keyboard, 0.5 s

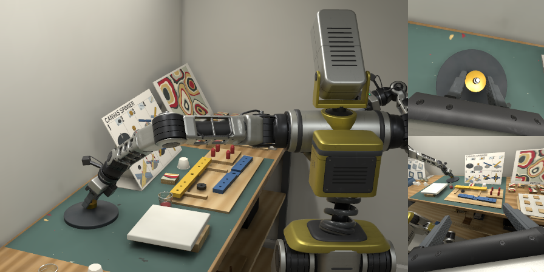R 530 602 1896, -94 34 -2, -6 -11 99, 110. L -365 822 1563, -53 82 24, 42 0 91, 41. Base. Camera 877, 0 35 94, 100 -1 0

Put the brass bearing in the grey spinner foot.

L> f6 x40
